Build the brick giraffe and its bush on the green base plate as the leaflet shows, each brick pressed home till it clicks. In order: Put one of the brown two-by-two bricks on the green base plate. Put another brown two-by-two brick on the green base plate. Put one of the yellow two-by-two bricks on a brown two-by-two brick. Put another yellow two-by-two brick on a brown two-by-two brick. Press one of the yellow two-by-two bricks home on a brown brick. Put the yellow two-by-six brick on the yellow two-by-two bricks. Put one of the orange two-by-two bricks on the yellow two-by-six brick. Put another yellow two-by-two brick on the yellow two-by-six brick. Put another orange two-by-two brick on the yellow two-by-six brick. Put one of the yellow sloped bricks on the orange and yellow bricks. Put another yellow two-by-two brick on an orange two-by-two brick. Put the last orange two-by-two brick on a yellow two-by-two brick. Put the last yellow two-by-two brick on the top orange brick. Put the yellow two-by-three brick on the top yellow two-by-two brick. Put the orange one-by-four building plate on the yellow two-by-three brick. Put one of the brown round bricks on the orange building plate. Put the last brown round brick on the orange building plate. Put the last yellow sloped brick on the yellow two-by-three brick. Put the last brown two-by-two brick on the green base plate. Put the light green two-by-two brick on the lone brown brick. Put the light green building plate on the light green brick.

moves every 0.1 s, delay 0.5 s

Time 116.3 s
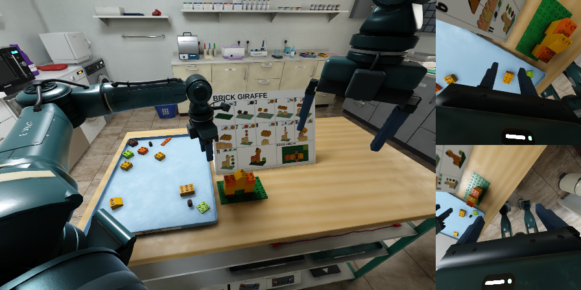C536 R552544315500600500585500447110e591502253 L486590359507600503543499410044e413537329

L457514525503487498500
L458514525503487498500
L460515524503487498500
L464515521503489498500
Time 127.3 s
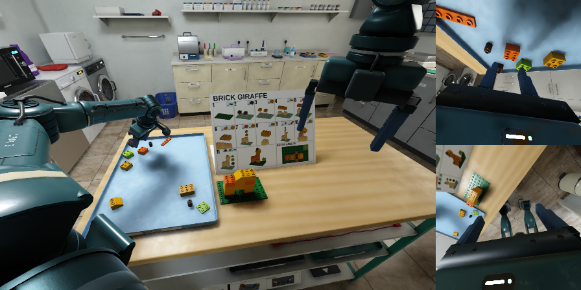C536 R552545315500600500585500447110e591502253 L412606397452586520462500407044e404542323

hold
hold
L500500500500500500460
L500500500500500500460
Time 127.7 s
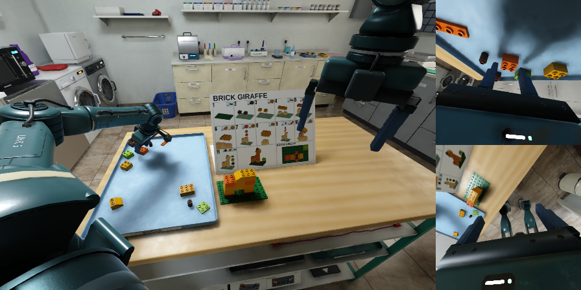C536 R552545315500600500585500447110e591502252 L412614397452586519463500407044e405544324

L500500500500500500461
hold
hold
hold
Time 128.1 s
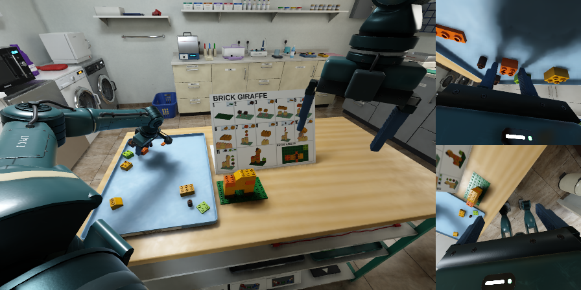C536 R552545315500600500585500447110e591502253 L412616397452586519463500407044e405544324

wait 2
L509491492500499500500
L519481482500496500500e495492497
L526479473500487500500e500492501
L530482466500477499500e508495505
L535484464499473500500e513496508
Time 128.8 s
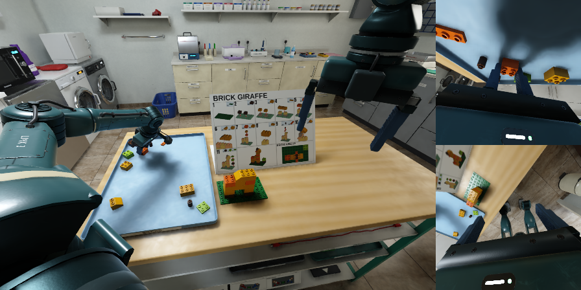C536 R552545315500600500585500447110e591502253 L412616397452586519463500407031e405544324

L537485464499472500500e516495511
L539486465499471500500
L540487466500471500500
L542488468500472500500
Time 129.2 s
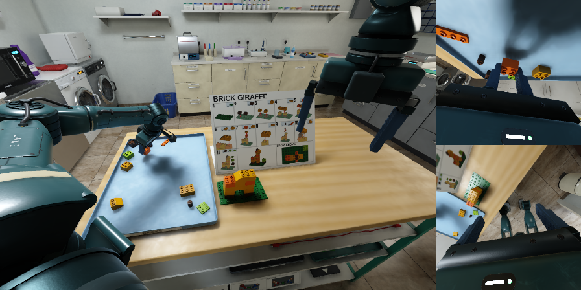C536 R552545315500600501585500447110e591502253 L419611390451586515471500404031e404543324

L543488470499472499500
L545488471499472499500e522495511
L547489472499471499500e524489511
L548489475499471500500e526483510
